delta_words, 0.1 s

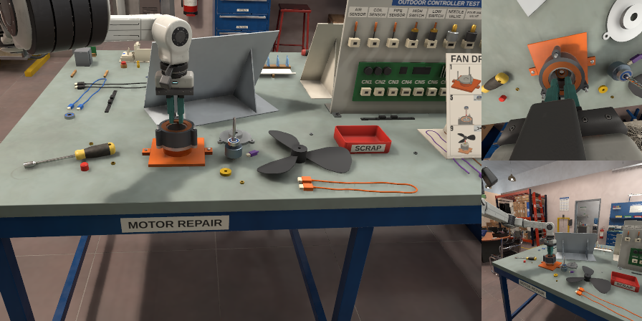R -154 489 1046, 0 100 0, 100 0 9, 14. Base. Camera 1479, 2 51 86, 100 -4 0

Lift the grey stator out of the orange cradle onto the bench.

R down 3 B500500500
